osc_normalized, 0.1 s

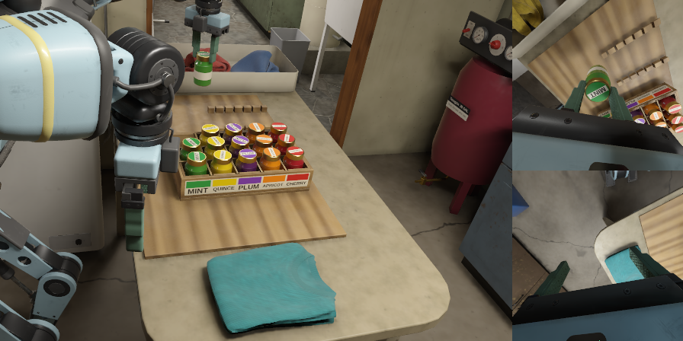R 379 -324 1040, 0 0 -100, 0 100 0, 110. L 437 449 967, 0 0 -100, 86 -50 0, 42. Base. Camera 451 -842 1470, 11 82 -55, 99 -5 13

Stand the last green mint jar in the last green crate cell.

[0.000, 0.000, 0.000, 0.000, 0.000, 0.000, -1.00, -0.017, -0.148, 0.003, 0.000, 0.000, 0.000, 0.39, 0.000, 0.000, 0.000]
